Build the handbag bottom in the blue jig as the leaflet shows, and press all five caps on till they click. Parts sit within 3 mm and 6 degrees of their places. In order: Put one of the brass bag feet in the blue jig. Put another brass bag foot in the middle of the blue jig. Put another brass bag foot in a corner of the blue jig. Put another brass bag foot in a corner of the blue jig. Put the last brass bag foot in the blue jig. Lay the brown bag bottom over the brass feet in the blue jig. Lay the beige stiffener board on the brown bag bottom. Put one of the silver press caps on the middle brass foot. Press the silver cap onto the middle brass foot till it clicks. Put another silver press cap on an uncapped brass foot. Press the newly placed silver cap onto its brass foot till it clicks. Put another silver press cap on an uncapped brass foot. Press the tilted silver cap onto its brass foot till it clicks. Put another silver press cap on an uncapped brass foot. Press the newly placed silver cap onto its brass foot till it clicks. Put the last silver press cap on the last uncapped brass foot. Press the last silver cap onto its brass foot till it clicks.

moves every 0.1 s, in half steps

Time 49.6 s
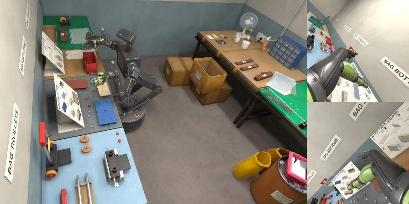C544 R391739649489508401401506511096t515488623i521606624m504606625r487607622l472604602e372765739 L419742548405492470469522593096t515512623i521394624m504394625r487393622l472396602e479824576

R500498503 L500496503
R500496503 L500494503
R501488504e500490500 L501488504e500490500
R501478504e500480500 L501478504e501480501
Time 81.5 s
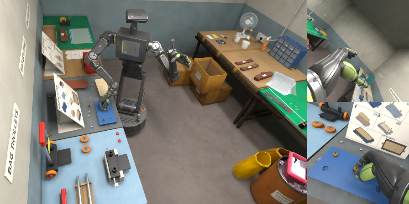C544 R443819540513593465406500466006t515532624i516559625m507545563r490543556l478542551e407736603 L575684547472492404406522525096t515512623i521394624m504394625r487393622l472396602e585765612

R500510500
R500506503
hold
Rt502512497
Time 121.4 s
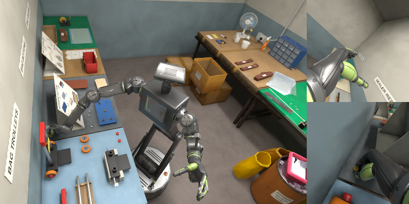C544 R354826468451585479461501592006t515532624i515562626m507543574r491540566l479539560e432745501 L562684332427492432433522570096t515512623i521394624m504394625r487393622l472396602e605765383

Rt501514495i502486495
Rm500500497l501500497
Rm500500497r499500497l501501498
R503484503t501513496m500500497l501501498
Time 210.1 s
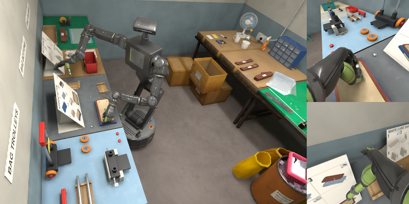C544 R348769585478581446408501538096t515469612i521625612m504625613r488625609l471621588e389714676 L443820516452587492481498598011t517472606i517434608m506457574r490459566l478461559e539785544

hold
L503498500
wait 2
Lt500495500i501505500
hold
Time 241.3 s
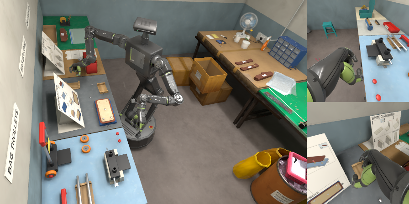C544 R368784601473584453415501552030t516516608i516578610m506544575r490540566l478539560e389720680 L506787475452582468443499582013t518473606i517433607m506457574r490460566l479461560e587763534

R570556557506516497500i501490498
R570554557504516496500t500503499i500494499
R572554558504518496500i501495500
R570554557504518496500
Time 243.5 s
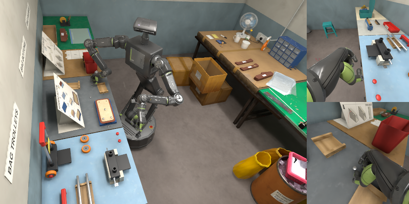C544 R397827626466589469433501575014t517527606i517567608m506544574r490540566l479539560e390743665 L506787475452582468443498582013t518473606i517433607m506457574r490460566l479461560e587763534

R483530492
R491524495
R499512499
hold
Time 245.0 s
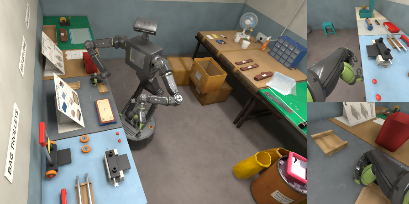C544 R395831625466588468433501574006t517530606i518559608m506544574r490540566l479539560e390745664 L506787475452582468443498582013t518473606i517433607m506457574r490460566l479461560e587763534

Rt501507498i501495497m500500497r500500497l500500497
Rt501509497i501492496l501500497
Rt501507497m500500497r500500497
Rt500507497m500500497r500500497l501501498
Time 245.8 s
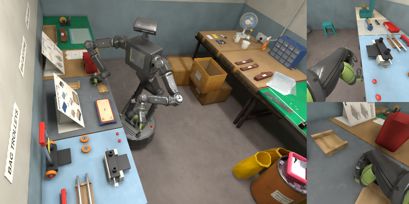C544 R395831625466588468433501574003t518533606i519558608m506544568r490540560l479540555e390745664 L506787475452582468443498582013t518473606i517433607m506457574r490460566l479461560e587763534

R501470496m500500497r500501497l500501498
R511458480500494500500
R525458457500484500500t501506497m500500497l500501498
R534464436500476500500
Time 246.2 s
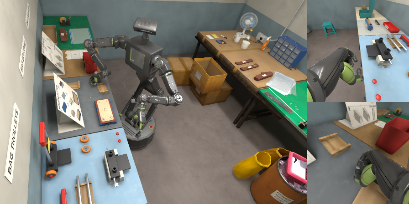C544 R398824620468589466429501570003t517533606i519558608m506544565r490541557l478541553e389742662 L506787475452582468443499582013t518473606i517433607m506457574r490460566l479461560e587763534

R539472421500474500500m500501498r500501499l500501498
R544478417500472500500
R544480417499472501500e510494426
R542478416497472500500r499502499
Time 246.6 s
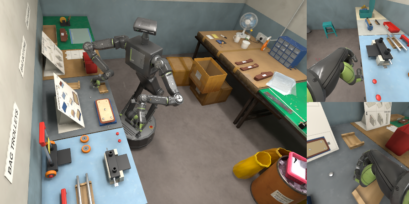C544 R407818602475588461416500554003t518533606i519558608m506545563r490541556l478542551e391741647 L506787475452582468443498582013t518473606i517433607m506457574r490460566l479461560e587763534

R544480417499470499500
R544480417500470500500
R544480417500470500500
R542480416499472499500
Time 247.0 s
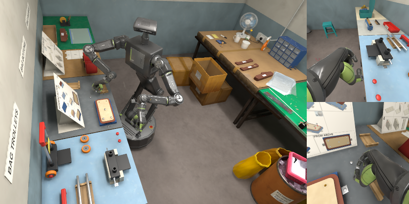C544 R417814583485588456406501534003t518533606i519558608m506545563r490543556l478542551e395739633 L506787475452582468443498582013t518473606i517433607m506457574r490460566l479461560e587763535

R542480416497474500500
R538490423499474501500
R531504436500476500500
R522516457499482499500
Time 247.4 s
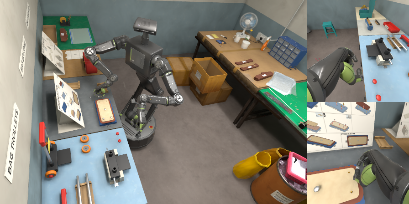C544 R425813566493588454401500516003t518533606i519558608m506545563r490543556l478542551e400738623 L506787475452582468443498582013t518473606i517433607m506457574r490460566l479461560e587763535

R511526483
R503524497500498500500
R500512503
hold
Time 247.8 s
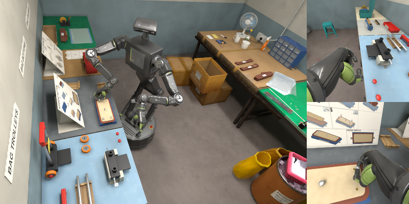C544 R427817563495588454401500512003t518533606i519558608m506545563r490543556l478542551e402741621 L506787475452582468443498582013t518473606i517433607m506457574r490460566l479461560e587763535

hold
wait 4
R497496503
hold
hold
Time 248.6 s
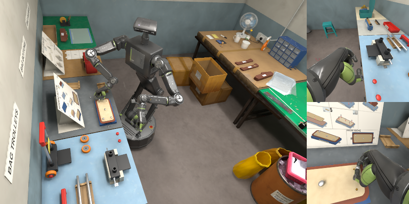C544 R426817563495588454401501512003t518533606i519558608m506545563r490543556l478542551e401740621 L506787475452582468443498582013t518473606i517433607m506457574r490460566l479461560e587763535

hold
R500506492499498501500
R498510482
R500508486
R499500496
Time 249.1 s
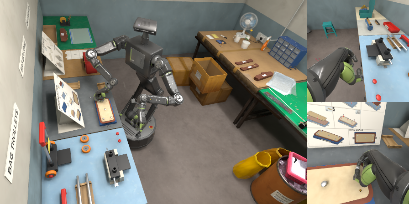C544 R426819560495588453401500511003t518533606i519558608m506545563r490543556l478542551e403741619 L506787475452582468443498582013t518473606i517433607m506457574r490460566l479461560e587763535

hold
hold
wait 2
R500498503
hold
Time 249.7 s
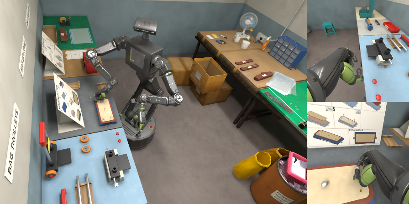C544 R426819560495588453401500511003t518533606i519558608m506545563r490543556l478542551e403741619 L506787475452582468443498582013t518473606i517433607m506457574r490460566l479461560e587763535

R500502503
R500506503
R500508503
R501506501
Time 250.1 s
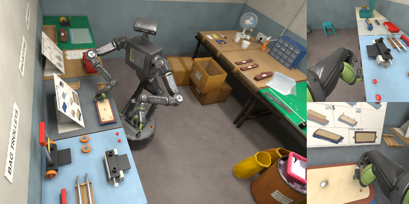C544 R426820560495588453401500511003t518533606i519558608m506545563r490543556l478542551e403742619 L506787475452582468443498582013t518473606i517433607m506457574r490460566l479461560e587763535

hold
R501500504
hold
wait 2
Rt501503499i500496498
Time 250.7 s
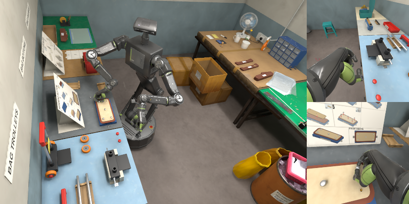C544 R426821560495588453401500511003t518533606i519558608m506545563r490543556l478542551e403743619 L506787475452582468443498582013t518473606i517433607m506457574r490460566l479461560e587763535

Rt499500500i500499500
Rt500498500i500502500
Rt500496500i500504500
Rt500494501i499507499m500499503r500499502l500499501
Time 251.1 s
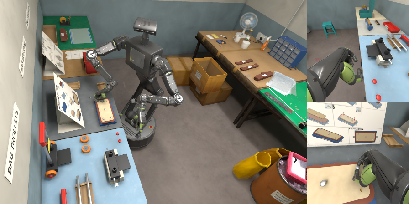C544 R426821560495588453401500511008t518530606i519561608m506545563r490543556l478542551e403743619 L506787475452582468443498582013t518473606i517433607m506457574r490460566l479461560e587763535

Rt500495500m500499507r501497503l501497503
Rt500499500i499503500m500498507r500499505l500499504
Ri499500500m500499507r500499504l501499503
Rm500500505r500501505l501499506
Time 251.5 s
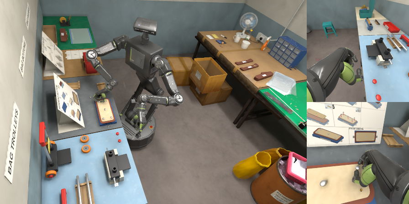C544 R426821560495588453401500511011t518528607i518565608m506543571r490541561l478540555e403743619 L506787475452582468443498582013t518473606i517433607m506457574r490460566l479461560e587763535

Rm500501504r500499505l501499505
Rr500499504
Rr500500502
R499496501r500500501
R499492501
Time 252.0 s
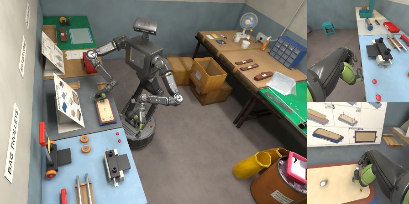C544 R426821560495588453401500511011t518528607i518565608m506544574r490541565l479539559e403742619 L506787475452582468443498582013t518473606i517433607m506457574r490460566l479461560e587763535

R500488503
R500486503
R500488503
R499492501
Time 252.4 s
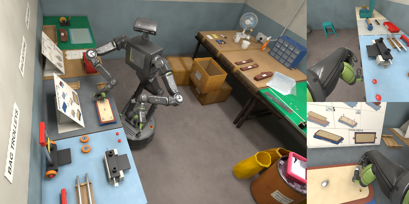C544 R426819560495588453401500511011t518528607i518565608m506544574r490540566l479539559e403741619 L506787475452582468443498582013t518473606i517433607m506457574r490460566l479461560e587763535

hold
hold
R500498503
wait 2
R497498503t500505500i501495500
hold
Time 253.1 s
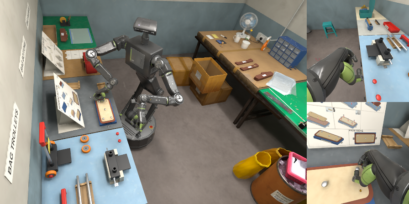C544 R426818560495588453401500511008t518530607i518563608m506544574r490540566l479539559e402741620 L506787475452582468443498582013t518473606i517433607m506457574r490460566l479461560e587763535

R497496503i501495500
R497496503i500495500
R497498503t499501500i500495500
Rt499498500i500495500
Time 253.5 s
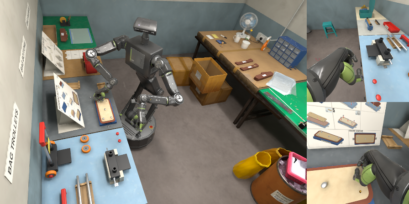C544 R426818560495588453401500511002t518534607i518557608m506544574r490540566l479539559e402741620 L506787475452582468443498582013t518473606i517433607m506457574r490460566l479461560e587763535

Rt500496500i501495500
Ri501495500
R500500503t500503499i500498499
R500504503t500505500i500498500
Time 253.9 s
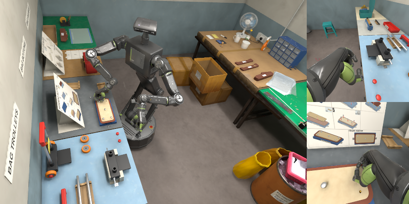C544 R426818560495588453401500511001t518532606i519552608m506544574r490540566l479539559e402741620 L506787475452582468443498582013t518473606i517433607m506457574r490460566l479461560e587763535

R500508503
R500510503t500504500
R499514504t500504501i500499500
R499518504
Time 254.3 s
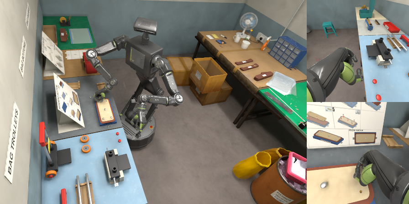C544 R426819560494588452401500511000t519538605i519551607m507544574r490540566l479539559e402742620 L507787475452582468443498582013t518473606i517433607m506457574r490460566l479461560e587763535

R500522506t499502502
R500526506503500500500t499502501
R500528506
R500530506
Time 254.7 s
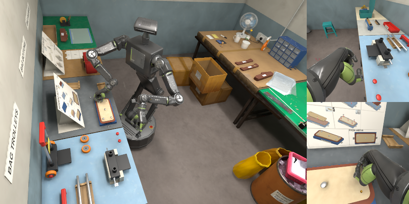C544 R426820560494587452401499511000t519539604i519551606m506544574r490540566l479539559e403742620 L507787475452582468444498582013t518473606i517433607m506457574r490460566l479461560e587763534

R499532507
R499534507
Rt498499502
Rt499500501i500499501
Rt499503500i501497499m500500497r500500497l500500498
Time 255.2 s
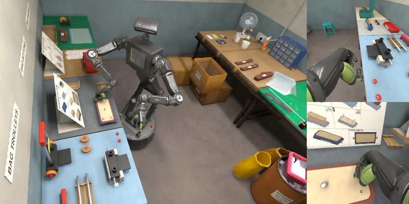C544 R426820560494587452401499511000t519539603i520551605m506544574r490540566l479539559e403742620 L507787475451581468443498582013t518473606i517433607m506457574r490460566l479461560e587763534

R499530507t499505499i501495498l501500497
R500520506m500500497r500500497
R500510506m500500497r500500497l501501497
R499502504m500500497r500500497
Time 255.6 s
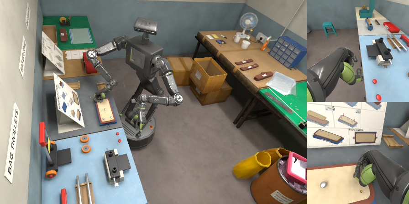C544 R426820560494588453401499511000t520539603i520551605m507544570r490540562l479539556e403742620 L507787475452582468443498582013t518473606i517433607m506457574r490460566l479461560e587763534

R499496504
Rm500500497r500500497l500500498
Rt499506498i500495498m500500497l500500498
R501498504m500500497r500501497l500500498
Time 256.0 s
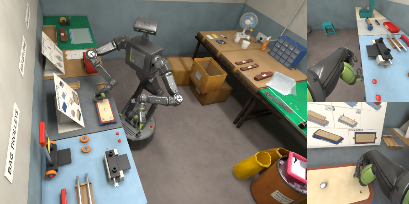C544 R425820560494588453401499511000t519539604i520551606m507544567r490540559l479540553e403742620 L506787475452582468443498582013t518473606i517433607m506457574r490460566l479461560e587763534

Rm500500497l500501498
Rt500507498i501494497m500500497
hold
R500496503t500502499i501499498m500500502r500500501l500500501
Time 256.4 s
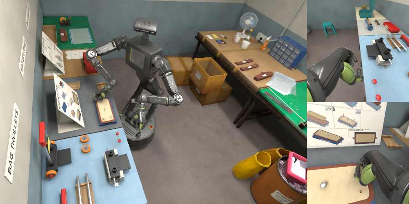C544 R426819560494588453401499511000t519540605i519551607m507544563r490541557l478541552e403742620 L506787475452582468443498582013t518473606i517433607m506457574r490460566l479461560e587763534

R500494503t499495501i499508500m500499507r499501504l501499505
R499494501t499489502i498514501r500499505l500499504
Rt499489503i498513501m500500506
Rm500501505r500498504l500498503
